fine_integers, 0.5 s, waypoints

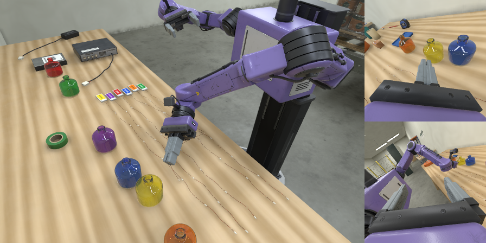R 346 -199 1103, 4 100 -7, 95 -6 -31, 94. L 600 252 920, 59 70 -40, 53 -72 -45, 2. Camera 750 636 1403, -33 -69 -64, -91 42 2
34588,-19858,110283,-14253,-9894,-9736,9400,59963,25152,91988,-21400,-3771,-10902,163

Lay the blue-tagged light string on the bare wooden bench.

34580,-19838,110296,-14254,-9896,-9736,9400,59829,28223,94273,-21405,-4793,-11637,0
